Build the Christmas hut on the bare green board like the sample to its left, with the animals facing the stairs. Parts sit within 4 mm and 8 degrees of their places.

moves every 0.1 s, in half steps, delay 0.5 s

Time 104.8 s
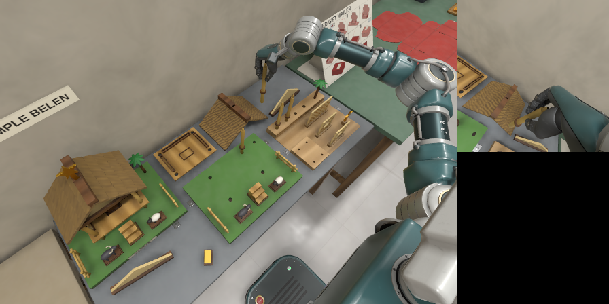C559 R527650414500600500433500574006t515535624i524557626m506556625r490542558l479539554e622614365

R431538415e447508505
R433538414
R437540409
R440540406
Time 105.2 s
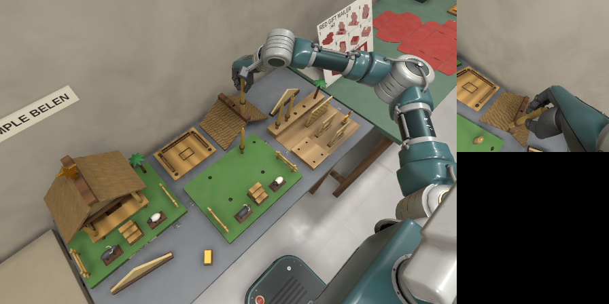C559 R508650399500600500433500574006t515535624i524557626m506556625r490542558l479539554e609614368

R444540404
R449544405e436514493
R455556413
R464570426
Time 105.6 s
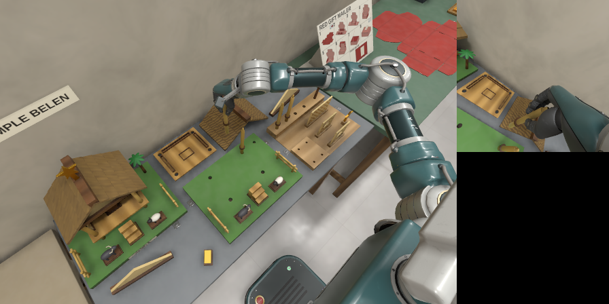C559 R494658382500600500433500574006t515535624i524557626m506556625r490542558l479539554e597615369

R477580450
R487578471
R496560488
R499540494
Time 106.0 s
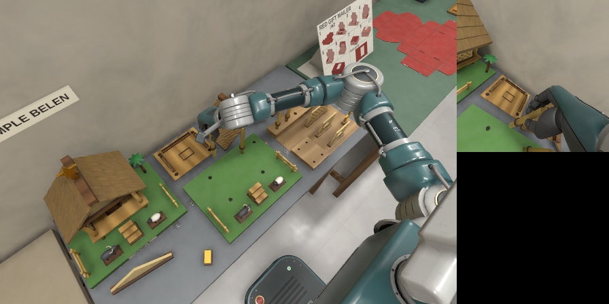C559 R483668362500600500433500574006t515535624i524557626m506556625r490542558l479539554e583619368

R499518497
hold
hold
hold
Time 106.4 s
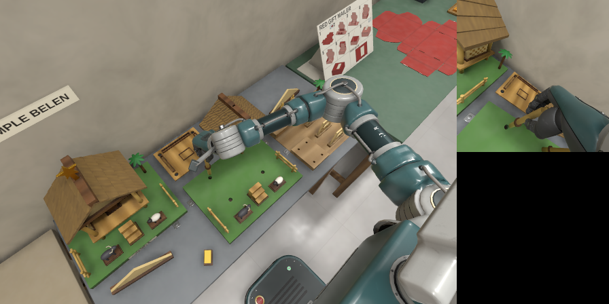C559 R479684353500600500433500574006t515535624i524557626m506556625r490542558l479539554e574627366

R502498497501502503500
R505500496500500504500
R505502496500500504500e512500503
R502504497e506498501
R500504496
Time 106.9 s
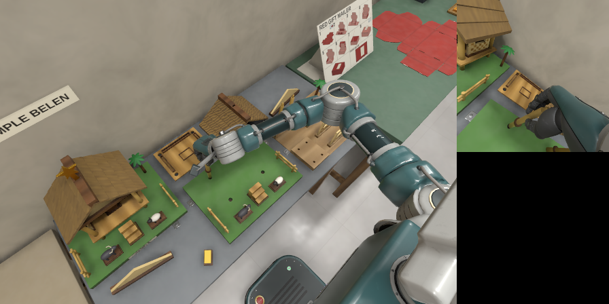C559 R479687353500600500433500574006t515535624i524557626m506556625r490542558l479539554e574630365

R499506497
R499508497
R499508497
R500510496
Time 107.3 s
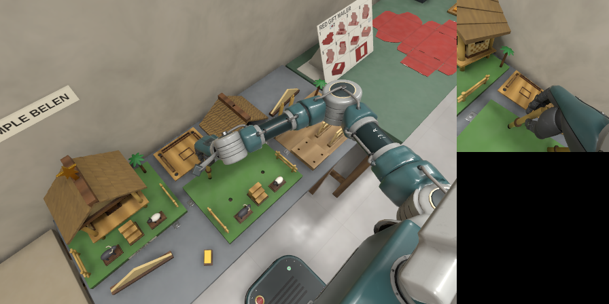C559 R479688353497600499433499574006t515535624i524557626m506556625r490542558l479539554e575630366

R500510496
R500510496
R499510497
R501510498
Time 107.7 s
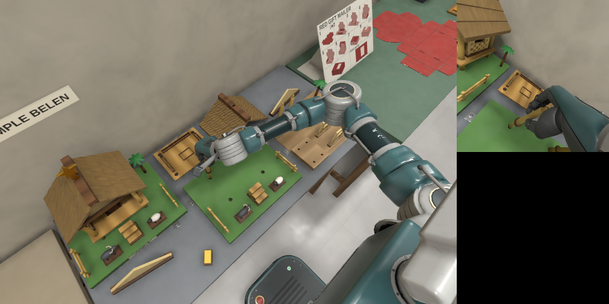C559 R479689353497600499433498574006t515535624i524557626m506556625r490542558l479539554e575630366

R501508498
R501504498
R499502497
hold
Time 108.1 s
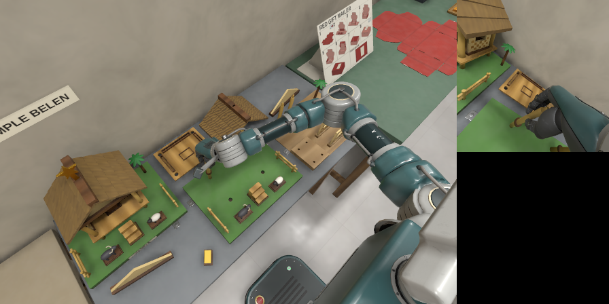C559 R479691352497600499433499574006t515535624i524557626m506556625r490542558l479539554e575632365

hold
hold
hold
hold
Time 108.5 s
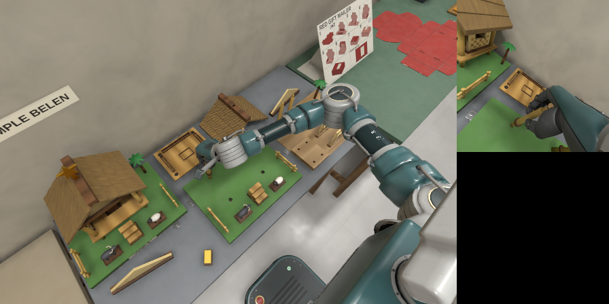C559 R479693353497600499433498574006t515535624i524557626m506556625r490542558l479539554e575633365

R502502497
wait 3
R499500497t500503500i500498500m500499500l500499500
Rt500499500i500499500m500499500l500500501
Ri500501500m500501500l500501500
Rt500498500i500502500m500502500l500501500
Rt500498500i500503500m500503500
R499496497t500497500i500503500m500504500
R499480497t500492500i500509500m500509500r500499502l500500502
R499456497t500487500i500514500m500514500r500499504
R499426497t500484500i500517500m500517500e505462508
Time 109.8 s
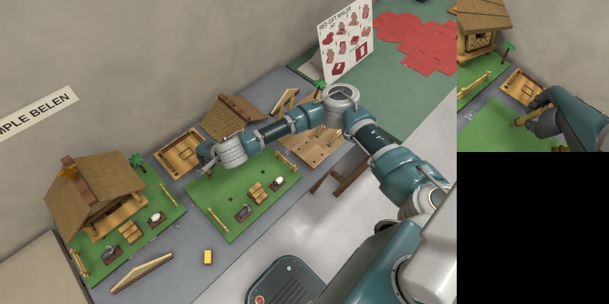C559 R479693353497600499433498574008t515534625i524557626m506556625r490542558l479539554e575633365

R500402496t500489500l500500502e502444508
R502398497r500500502
R504412500l500500502
R518444513r500500502
